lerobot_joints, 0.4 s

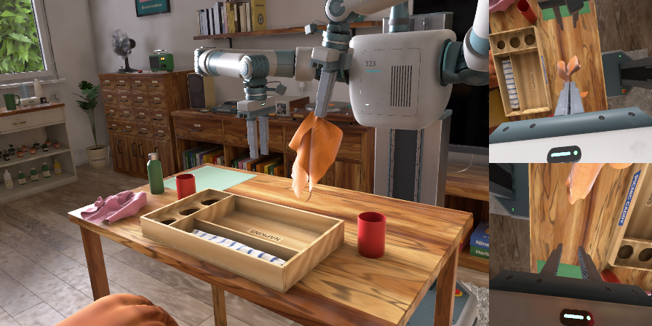R joints 100 57 -97 131 -86 87 -16, 458 -271 133, 0 0 -100, 100 -1 0, 40. L joints 125 19 -106 113 120 -62 -5, 477 -42 276, 0 -24 -97, -100 1 -1, 2. Torso joints 603. Base. Camera 1415 495 460, -73 -63 -28, -64 77 -6
{"right_j1.pos": 99.6, "right_j2.pos": 57.3, "right_j3.pos": -97.2, "right_j4.pos": 130.9, "right_j5.pos": -85.6, "right_j6.pos": 87.4, "right_j7.pos": -16.4, "right_grip.pos": 31, "left_j1.pos": 124.5, "left_j2.pos": 18.8, "left_j3.pos": -105.5, "left_j4.pos": 112.7, "left_j5.pos": 120.4, "left_j6.pos": -61.7, "left_j7.pos": -5.3, "left_grip.pos": 2, "t1.pos": 602.6, "forward.pos": 0.0, "left.pos": 0.0, "turn_left.pos": 0.0}

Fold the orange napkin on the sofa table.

{"right_j1.pos": 99.6, "right_j2.pos": 57.3, "right_j3.pos": -97.2, "right_j4.pos": 130.9, "right_j5.pos": -85.6, "right_j6.pos": 87.4, "right_j7.pos": -16.5, "right_grip.pos": 31, "left_j1.pos": 125.5, "left_j2.pos": 19.4, "left_j3.pos": -104.4, "left_j4.pos": 112.2, "left_j5.pos": 121.9, "left_j6.pos": -62.3, "left_j7.pos": -5.5, "left_grip.pos": 0, "t1.pos": 602.4, "forward.pos": 0.0, "left.pos": -0.2, "turn_left.pos": 0.0}
